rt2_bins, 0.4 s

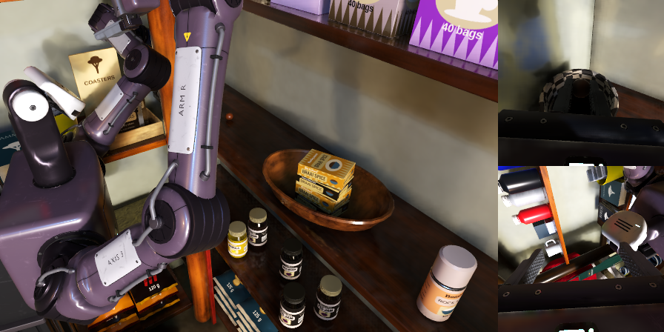R 201 -38 505, -56 72 -41, 13 -41 -90, 110. L 393 661 221, 69 62 -37, 64 -76 -8, 23. Camera 222 -690 616, 28 76 -58, 94 -34 0

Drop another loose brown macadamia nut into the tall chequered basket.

0 128 128 128 128 128 128 0 131 131 125 122 126 126 255
